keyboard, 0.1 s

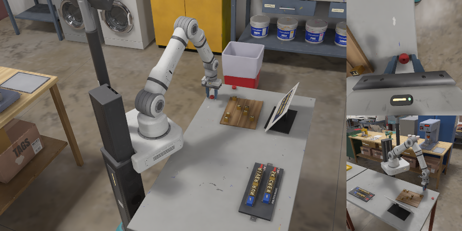R 127 1226 1754, 0 100 1, -88 0 47, 41. Base. Camera 1244, -5 61 79, 100 9 0

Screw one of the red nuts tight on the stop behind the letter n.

> x23
